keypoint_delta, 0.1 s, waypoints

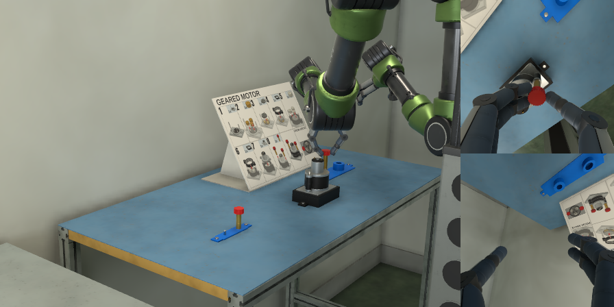R 460 383 2045, -13 68 72, -97 7 -24, 89, tips 0 -54 145, 12 53 147, -12 53 147. L 286 507 1857, -1 100 0, 100 1 6, 19, tips 0 20 144, 12 -16 145, -12 -16 146. Base. Camera 646, 0 27 96, 100 -1 0

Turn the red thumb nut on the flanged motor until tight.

R500500501505499500496500498t500500500i500500500m500500500 L500500500484499502518500497t500491498i500507498m500507498 B500500500
